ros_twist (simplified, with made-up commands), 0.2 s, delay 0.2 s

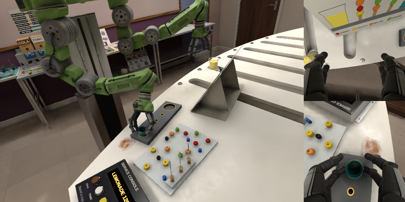R 413 -168 50, 11 -53 -84, -98 -19 0, 51, tips 18 -34 147, 18 33 147, -18 29 146, -18 -29 146. L 447 442 241, 0 0 -100, -28 -96 0, 126, tips 18 74 147, 18 -74 147, -18 -74 147, -18 74 147. Base. Camera 881 -604 595, -55 65 -52, 80 58 -14

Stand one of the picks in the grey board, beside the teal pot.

right_twist: {linear: {x: -0.001, y: 0.001, z: 0.003}, angular: {x: 0.00, y: 0.00, z: 0.00}}
right_gripper: {position: 0.060}
right_thumb: {thumb_x: 0.000, thumb_y: 0.000, thumb_z: 0.000}
right_index: {index_x: 0.000, index_y: 0.000, index_z: 0.000}
right_middle: {middle_x: 0.000, middle_y: 0.014, middle_z: 0.004}
right_ring: {ring_x: 0.000, ring_y: -0.019, ring_z: 0.004}
left_twist: {linear: {x: 0.000, y: 0.000, z: 0.000}, angular: {x: 0.00, y: 0.00, z: 0.00}}
left_gripper: {position: 0.126}
left_thumb: {thumb_x: 0.000, thumb_y: 0.000, thumb_z: 0.000}
left_index: {index_x: 0.000, index_y: 0.000, index_z: 0.000}
left_middle: {middle_x: 0.000, middle_y: 0.000, middle_z: 0.000}
left_ring: {ring_x: 0.000, ring_y: 0.000, ring_z: 0.000}
cmd_vel: {linear: {x: 0.000, y: 0.000}, angular: {z: 0.00}}
